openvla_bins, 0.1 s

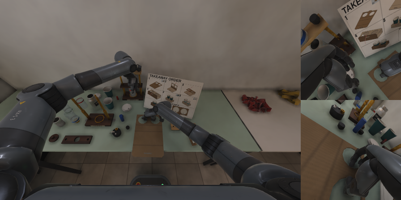R -12 163 824, -2 65 76, -98 -18 12, 14, tips 18 24 108, 26 66 110, 6 44 69, -13 41 61. L -114 -68 692, -1 93 36, -14 35 -93, 30, tips 17 -23 124, 26 -70 124, 6 -70 124, -13 -41 67. Base. Head 0 49. Camera 1527, 0 -66 -75

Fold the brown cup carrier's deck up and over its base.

128 124 123 133 128 128 0 128 128 128 128 128 128 128 128 128 128 128 128 128 128 128 128 128 128 81 128 128 128 128 128 128 128 128 128 128 128 128 128 128 128 128 128
